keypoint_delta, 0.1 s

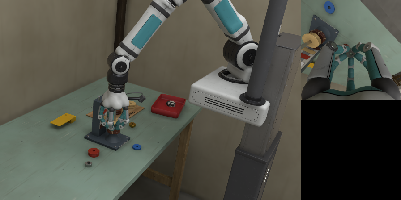R -66 634 1140, 0 100 1, -71 1 -71, 22, tips 0 -20 144, 18 -6 144, 11 15 144, -11 15 144, -18 -6 144. Camera 789, 5 41 91, 99 -12 0

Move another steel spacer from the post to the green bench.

R501543475489501488510500510t500501499i493502497m497496498r502496498l506503497
